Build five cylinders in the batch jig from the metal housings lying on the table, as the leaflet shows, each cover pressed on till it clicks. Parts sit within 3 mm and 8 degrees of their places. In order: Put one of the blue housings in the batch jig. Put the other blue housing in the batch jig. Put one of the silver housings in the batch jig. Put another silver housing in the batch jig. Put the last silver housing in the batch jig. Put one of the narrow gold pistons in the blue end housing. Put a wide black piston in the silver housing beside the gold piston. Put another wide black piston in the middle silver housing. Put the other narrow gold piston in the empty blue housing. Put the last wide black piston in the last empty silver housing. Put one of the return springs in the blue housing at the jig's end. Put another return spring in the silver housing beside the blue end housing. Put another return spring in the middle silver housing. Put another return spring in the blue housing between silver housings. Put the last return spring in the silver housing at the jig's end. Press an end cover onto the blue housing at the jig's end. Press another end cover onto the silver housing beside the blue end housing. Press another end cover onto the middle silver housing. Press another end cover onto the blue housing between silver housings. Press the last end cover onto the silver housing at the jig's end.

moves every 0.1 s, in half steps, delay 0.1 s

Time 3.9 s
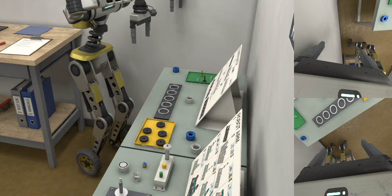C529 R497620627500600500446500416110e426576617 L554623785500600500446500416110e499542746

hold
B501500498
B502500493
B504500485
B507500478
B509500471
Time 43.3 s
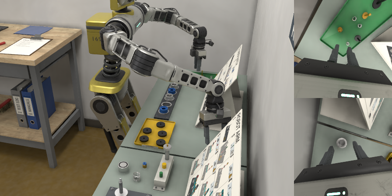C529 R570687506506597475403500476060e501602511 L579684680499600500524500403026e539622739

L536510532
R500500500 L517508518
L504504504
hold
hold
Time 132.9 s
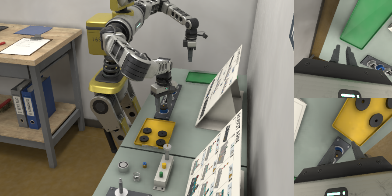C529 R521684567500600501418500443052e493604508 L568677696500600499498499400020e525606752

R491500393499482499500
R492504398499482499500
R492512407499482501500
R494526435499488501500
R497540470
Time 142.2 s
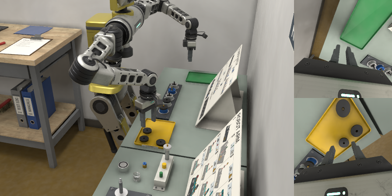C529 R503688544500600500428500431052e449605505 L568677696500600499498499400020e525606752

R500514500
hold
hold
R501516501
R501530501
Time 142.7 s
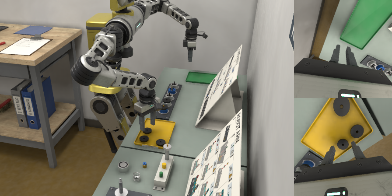C529 R503692544500600500428500431052e451605505 L568677696500600499498499400020e525606752

R500528500
R500518500
R499510501
hold
hold
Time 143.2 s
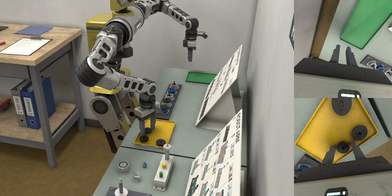C529 R503697544500600500428500431052e455606504 L568677696500600499498499400020e525606752

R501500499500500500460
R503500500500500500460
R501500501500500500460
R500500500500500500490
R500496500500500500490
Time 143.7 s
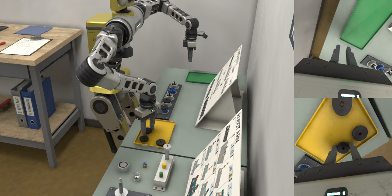C529 R503697544500600500428500431039e455606504 L568677696500600499498499400020e525606752

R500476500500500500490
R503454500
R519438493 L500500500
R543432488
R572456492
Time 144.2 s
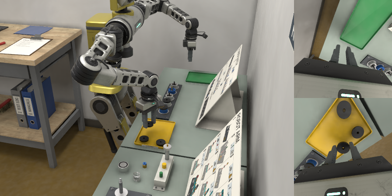C529 R506686543500600500428500431039e451605505 L568677696500600499498499400020e525606752

R591486504
R583500539
R562500574
R538500596e610506512
R520500604e608506524
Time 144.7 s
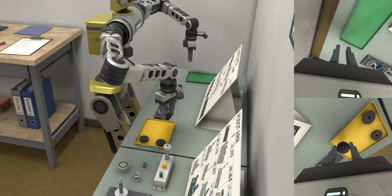C529 R526683553500600500428499431039e475606503 L568677696500600500498500400020e525606752

R512500607e608506532
R509500607
R510500606
R510500606
R510500606
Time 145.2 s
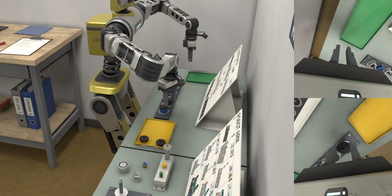C529 R530683582500600500428499431039e505609514 L568677696500600500498500400020e525606752

R509500607
R510500606
R510500600
R507506579
R504512549
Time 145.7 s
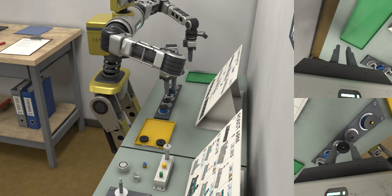C529 R532683610500600500428499431039e528615537 L568677696500600500498500400020e525606752

R501508523
hold
R501500501
hold
hold
R499504499
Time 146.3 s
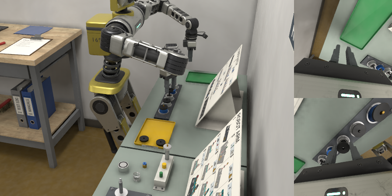C529 R533684615500600500428500431039e532617544 L568677696500600499498499400020e525606752

R499510499
R500512500
R500510500
R500508500
R500508500
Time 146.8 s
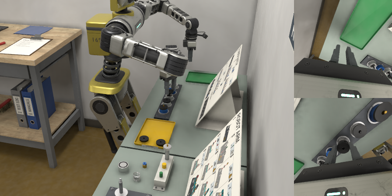C529 R533687615500600500428500431039e531618544 L568677696500600499498499400020e525606752

R500506500
hold
hold
R500504500
R500510500
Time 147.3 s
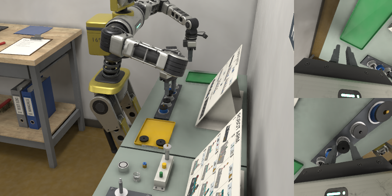C529 R533688615500600500428500431039e531619544 L568677696500600499498499400020e525606752

R500512500
R500512500
R500512500
R500510500
R500514500
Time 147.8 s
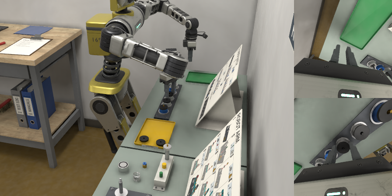C529 R533690615500600500428500431039e531620544 L568677696500600499498499400020e525606752

R500516500
R500520500
R500520500
R500520500
hold
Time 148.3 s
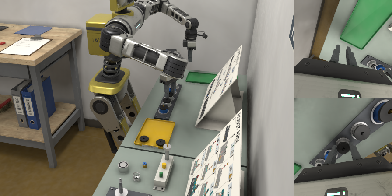C529 R533691615500600500428500430039e531620544 L568677696500600499498500400020e525606752

R500512500
R500506500
hold
hold
R500500500
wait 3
R500500500500500500510
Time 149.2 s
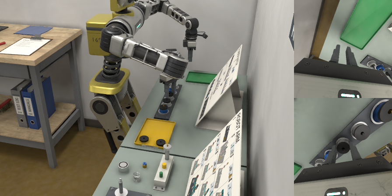C529 R533691615500600500428500431039e531620544 L568677696500600499498499400020e525606752

hold
hold
R500486497
R498468493
R494466465500504500500
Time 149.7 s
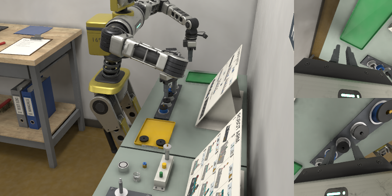C529 R533689614500600500428500431049e531620544 L568677696500600499498499400020e525606752

R488476430500508500497
R482488406500510500500
R480496399500512500500
R482500398500512500500
R480502396500512500500
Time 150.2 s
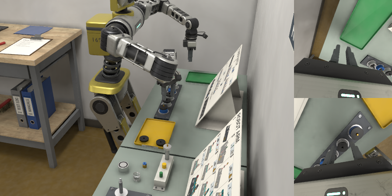C529 R529684593500600501422501437046e519614525 L568677696500600499498499400020e525606752

R480502396499512501500
R480500396499512501500
R480500396500512500500
R480500396499512499500
R480500396497512500500
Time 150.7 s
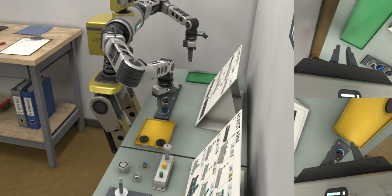C529 R523684564500600501416501446046e489609507 L568677696500600499498499400020e525606752

R480500396499512501500
R480502396500512500500
R482502398500510500500
R482504400499510501500
R482510406497512500500
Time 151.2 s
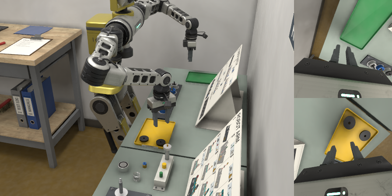C529 R517684536500600501410501456046e459606503 L568677696500600499498499400020e525606752

R487526437
R494540473
R501532493500500500500
hold
R499502501
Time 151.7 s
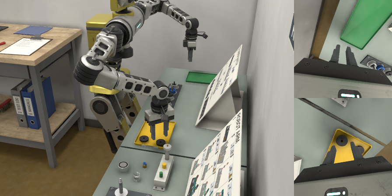C529 R515691525501600500409501460046e453605504 L568677696500600499498499400020e525606752

hold
hold
hold
R501500499500508500503
R503498497500516500500
R504498496500524500500
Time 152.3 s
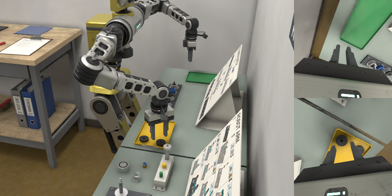C529 R515691525501600500408501462047e453605504 L568677696500600499498499400020e525606752

R504500496500530500500
R504500496499534501500
R504498496499536501500
R503498494500534500500
R503498494500532500500
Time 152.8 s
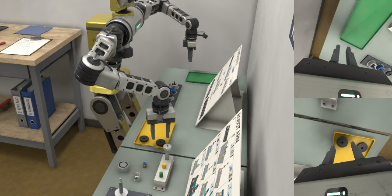C529 R516691524500600500401500489049e454605504 L568677696500600499498499400020e525606752

R504498496500526500500
R503498497500518500500
R500500500500510500500
hold
R500500500
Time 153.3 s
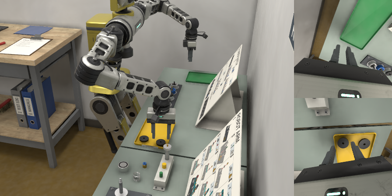C529 R517691523500600500401500511049e454605504 L568677696500600499498499400020e525606752

hold
R500502500
R500514500
R500528500
R500526500
R499518499
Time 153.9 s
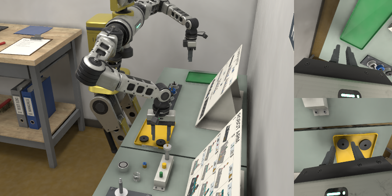C529 R517694523500600500401500511049e455606504 L568677696500600499498499400020e525606752

R497508500
R494502500
R489500501
R486500501
R487500502
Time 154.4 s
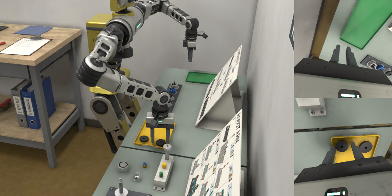C529 R515696523500600500401500511049e455606504 L568677696500600499498499400020e525606752

R493500502
R497504500
R499508499
R500506500
hold
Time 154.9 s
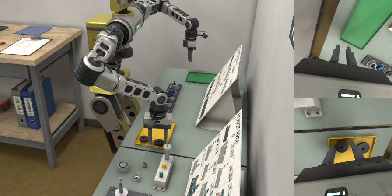C529 R513697523500600500401500511049e454606504 L568677696500600499498499400020e525606752

hold
R500500500500500500460
R500500500500500500460
R500500500500500500490
R500500500500500500490
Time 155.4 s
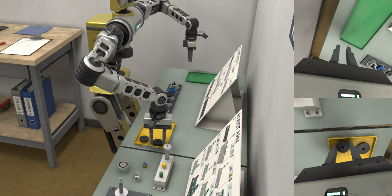C529 R513697523500600500401500511039e454606504 L568677696500600499498499400020e525606752

R500498500500500500490
R500478500
R500456503
R504438522
R508434545500498500500
R513454560500488500500
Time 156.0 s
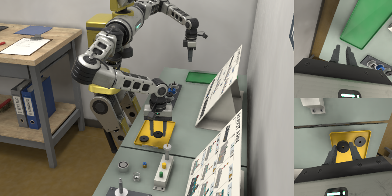C529 R514687526500600500401500510039e451605505 L568677696500600500498500400020e525606752

R515484573501476501500
R519498587501474501500
R520500598500476500500
R521500602500476500500e603514501
R523500604500476500500e614518511
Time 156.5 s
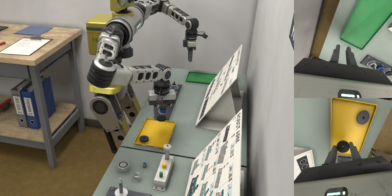C529 R519683549500600500401500490039e464607503 L568677696500600500498500400020e525606752

R523500604500476500500e617518519
R520502604501476501500
R521500602501476499500
R521500605501476499500
R521500605500476500500
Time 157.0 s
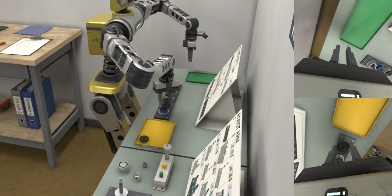C529 R525683577500600500405500467039e497613510 L568677696500600500498500400020e525606752

R521500602501476501500
R523500604503476500500
R521500602501476499500e582510592
R520498604500476500500
R523498604500476500500
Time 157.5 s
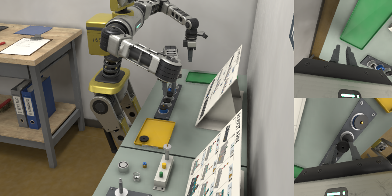C529 R531683606500600499415500447039e524618532 L568677696500600500498500400020e525606752

R521500602501476499500
R520502598501478499500
R515506573503484500500
R509510543501490501500
R505508518
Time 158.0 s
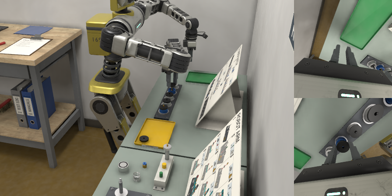C529 R536684630500600500427500432039e536620557 L568677696500600500498500400020e525606752

R502504504501498499500
hold
R499500499
hold
R500504500
R501508499
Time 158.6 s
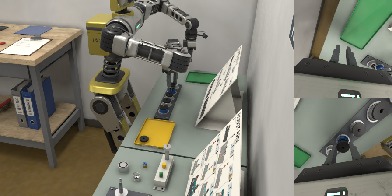C529 R537684631500600500428500431039e537621559 L568677696500600499498499400020e525606752

R501510499
R500510500
R500510500
R500510500
hold
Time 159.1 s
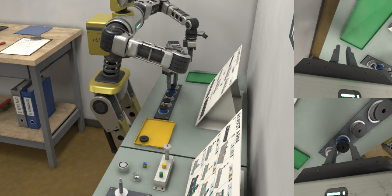C529 R537687631500600500428500431039e536622559 L568677696500600499498499400020e525606752

hold
hold
R500504500
R500510500
R500512500
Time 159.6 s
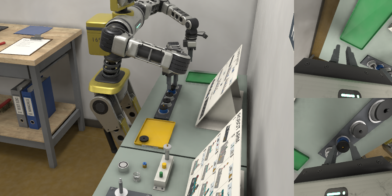C529 R537688631500600500428500431039e536623559 L568677696500600499498499400020e525606752

R500512500
R500512500
R500510500
R500514500
R500518500
R500520500
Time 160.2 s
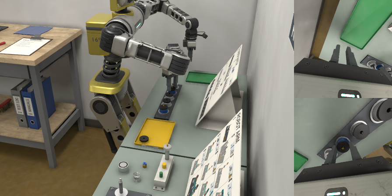C529 R537690631500600500428500431039e536624560 L568677696500600499498499400020e525606752

R500522500
hold
R500518500
R500512500
R500506500
hold
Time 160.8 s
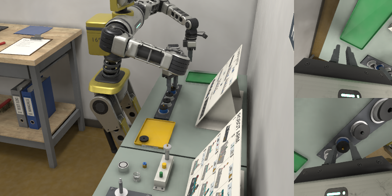C529 R537691631500600500428500430039e536624560 L568677696500600500498500400020e525606752

hold
R500500500
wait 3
R500500500500500500510
hold
hold
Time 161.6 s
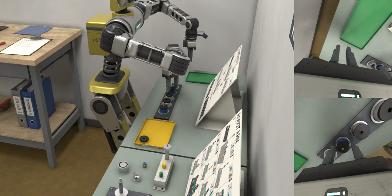C529 R537691631500600500428500431049e536624560 L568677696500600499498499400020e525606752

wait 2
R500484497
R498466493
R496466462500502500500
R493478424499504501500
R489490401499504501500
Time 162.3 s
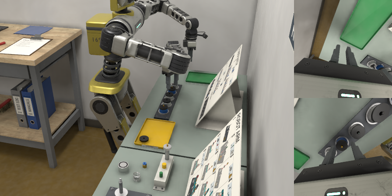C529 R536686628500600500428500431049e535621556 L568677696500600499498499400020e525606752

R486498396500504500500
R487500394500504500500
R487500394499504501500
R487500394499504501500
R487502394500504500500
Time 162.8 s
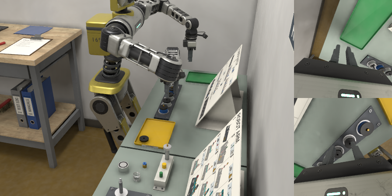C529 R533684599500600500425500434049e522617529 L568677696500600499498499400020e525606752

R487502394499506499500
R487500394
R489500396499504501500
R489500396499504501500
R484500395499506501500
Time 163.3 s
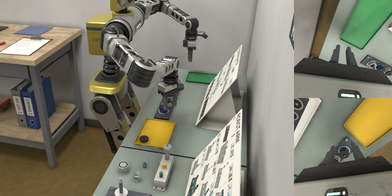C529 R529684570500600500422500437049e495611509 L568677696500600499498499400020e525606752

R480500396500508500500
R469500400500508500500
R455500406499506501500
R437502417499504501500
R423502431499504499500
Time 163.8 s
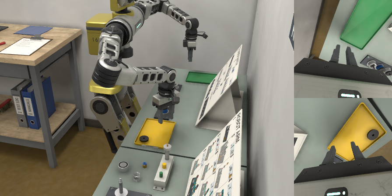C529 R521684543500600500419500442049e466607503 L568677696500600499498499400020e525606752

R412504448
R407510463499502501500e391484529
R435526477e434494519
R473540492500502500500
R494532497
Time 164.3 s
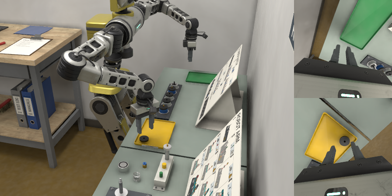C529 R500687530500600500417500444049e438603509 L568677696500600499498499400020e525607752

hold
hold
hold
hold
hold
R500512500
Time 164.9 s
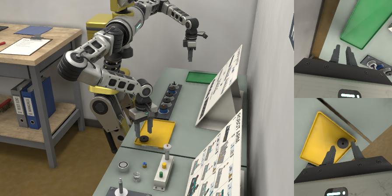C529 R499691530500600500417500444049e439603508 L568677696500600499498499400020e525606752

R500524500
R500524500
R501516501
R504508501
R504502501
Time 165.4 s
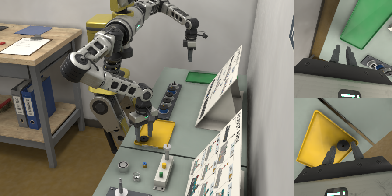C529 R499696530500600500417500444049e442603507 L568677696500600499498499400020e525606752

R506500505
R507500507
R507500504
R506500503
R503504503
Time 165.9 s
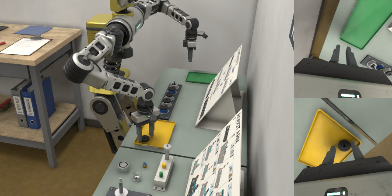C529 R501696531500600500417500444049e444604506 L568677696500600499498499400020e525606752

R501508501
hold
R500502500
R500500500500500500460
R500500500500500500460
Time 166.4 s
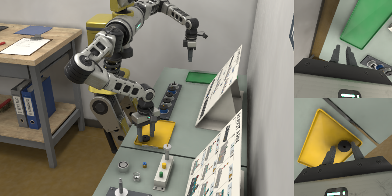C529 R501697531500600500417500444049e445604506 L568677696500600499498499400020e525606752

R500500500500500500460
R500500500500500500490
R500496500500500500490
R500478500500498500490
R503456503
R521438513
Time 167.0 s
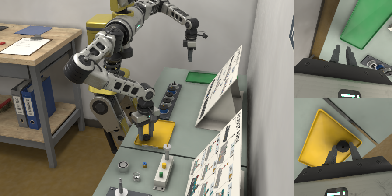C529 R501695531500600500417500444038e444604506 L568677696500600500498500400020e525606752

R542432525
R566456540501498501500
R581484556501496501500
R582498571e631512483
R574500580499498499500
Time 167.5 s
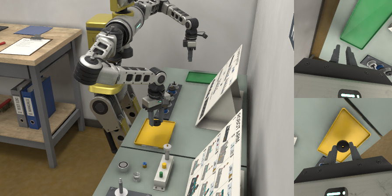C529 R515683540499600500418500442038e456606504 L568677696500600500498500400020e525606752

R559500587500496497500
R545502597501496499500
R532500602501494499500
R521500605500492500500
R517500607e609514552
